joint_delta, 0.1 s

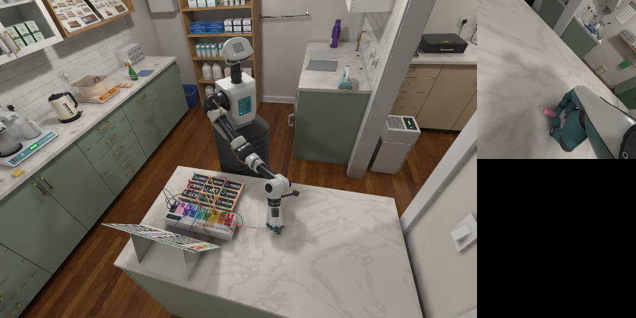R joints 47 -9 48 -31 -66 43, 677 -193 875, 0 0 -100, 84 -54 0, 0, tips 17 38 105, 19 53 107, 6 43 64, -10 41 57, -22 41 52. Torso joints 366. Base. Camera 1138 -562 1898, -67 30 -68, 48 87 -9

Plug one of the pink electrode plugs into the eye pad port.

R501500497500500501500t502510495i502489494m500500499r499501499l500501500 B500500500
